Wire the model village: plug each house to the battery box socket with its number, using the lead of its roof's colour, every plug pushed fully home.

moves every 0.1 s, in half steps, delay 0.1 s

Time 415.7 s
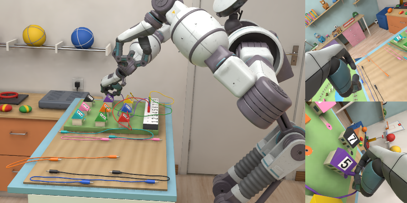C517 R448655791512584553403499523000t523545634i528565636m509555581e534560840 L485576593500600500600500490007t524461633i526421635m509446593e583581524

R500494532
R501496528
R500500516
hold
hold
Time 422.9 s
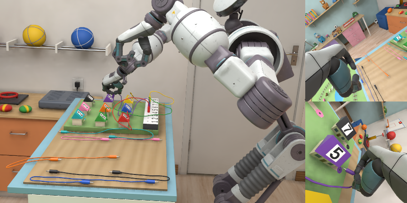C517 R449657801513584553403500523000t524546633i528565635m509555581e539562844 L485576593500600500600500490007t524461633i526421635m509446593e583582524

hold
hold
R508502497
R515506494
R512510497
R504512502
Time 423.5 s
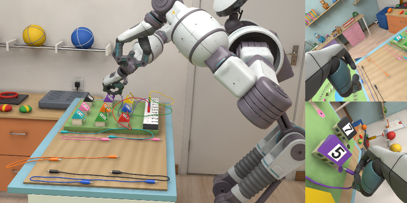C517 R451657800513584553403500523000t524546633i528565635m509555581e540562845 L485576593500600500600500490007t524461633i526421635m509446593e583581524

R497510506
R497510506
R498508502
R498508498
R498504496
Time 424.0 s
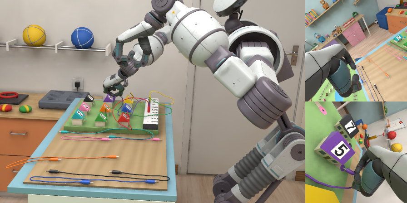C517 R451660801513584553403500523000t523546633i528565635m509555581e540564845 L485576593500600500600500490007t524461633i526421635m509446593e583581524

R499502494t501505498i500496498
R499498492t502506497i501495497m500501499
R497494490t502507497i501494497
R497492488m500501498e491488493
R496492485t502508496i501493496m500500499
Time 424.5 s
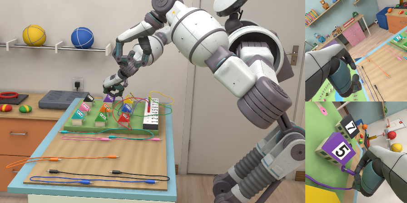C517 R450659800513584553403500523000t523546634i528565636m509556580e539563844 L485576593500600500600500490007t524461633i526421635m509446593e583581524

R496494485t502509496i501492495
R496494483i502492495
R496496483
R496496481
R496500479
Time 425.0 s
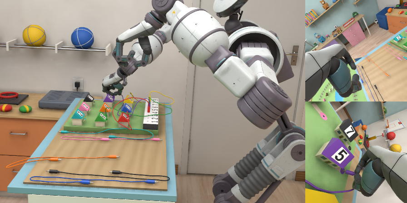C517 R450657798513584553403500523000t523547634i528566636m509556579e537562842 L485576593500600500600500490007t524461633i526421635m509446593e583582524

R496502479
R496504481
R496504483
R498506484
R498506484
